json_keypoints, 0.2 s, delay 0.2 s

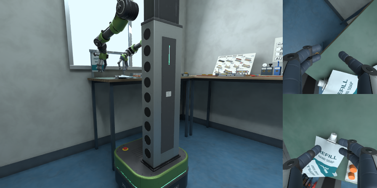R 514 -65 912, -5 26 -96, 10 -96 -26, 38, tips 0 -28 145, 12 27 147, -12 27 147. L 373 207 895, 22 7 -97, 63 -77 9, 38, tips 0 28 145, 12 -27 147, -12 -27 147. Base. Camera -779 665 864, 79 -59 -15, -60 -80 -1
{"right": {"points": [520.2, -95.9, 1028.0, 511.3, -36.9, 919.9, 517.0, -92.7, 904.6], "thumb": [0.0, -27.9, 145.3], "index": [11.5, 27.3, 146.8], "middle": [-11.5, 27.3, 146.8]}, "left": {"points": [346.4, 199.5, 1011.3, 391.7, 185.1, 897.4, 354.7, 229.9, 891.9], "thumb": [0.0, 28.1, 145.0], "index": [11.5, -27.4, 146.7], "middle": [-11.5, -27.4, 146.6]}, "base": [0.0, 0.0, 0.000]}

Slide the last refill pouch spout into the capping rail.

{"right": {"points": [524.9, -82.9, 1012.6, 512.2, -29.4, 902.0, 517.4, -86.2, 889.3], "thumb": [0.0, -28.2, 145.4], "index": [11.5, 26.8, 147.1], "middle": [-11.5, 26.8, 147.1]}, "left": {"points": [366.1, 226.4, 1015.4, 407.9, 194.6, 903.6, 356.4, 220.3, 892.4], "thumb": [0.0, 28.2, 145.0], "index": [11.5, -27.5, 146.7], "middle": [-11.5, -27.2, 146.7]}, "base": [-0.1, 0.1, 0.000]}
